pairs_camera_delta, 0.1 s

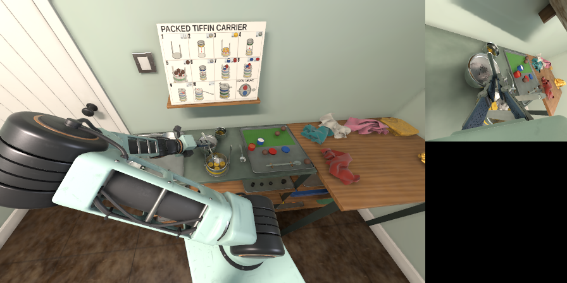R -36 11 752, 61 -5 79, 66 -51 -55, 8. Base. Head -20 48. Camera 688, 0 -67 -74

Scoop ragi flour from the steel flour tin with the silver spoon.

position x=-7 y=+7 z=-5 rotation rx=+7.5 ry=+4.8 rz=-4.3 grip=-4
